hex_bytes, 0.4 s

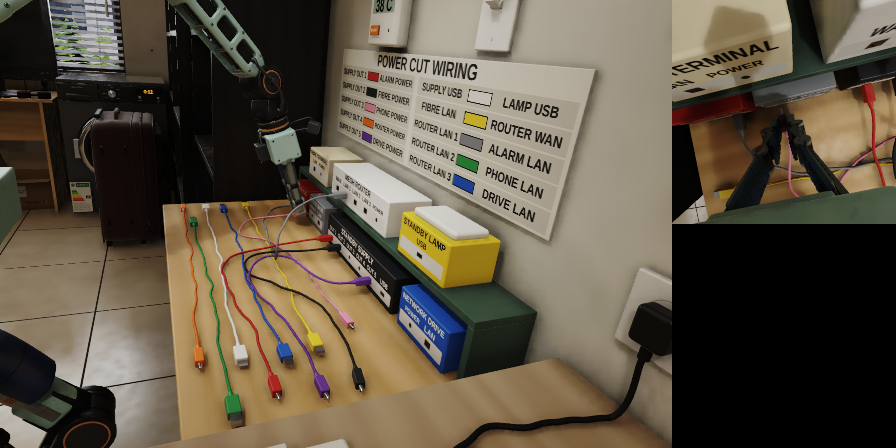R -61 341 980, 29 95 12, 39 0 -92, 11. Camera 1129, 3 36 93, 100 -8 0

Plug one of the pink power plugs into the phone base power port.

7F58038337E8800850FFF
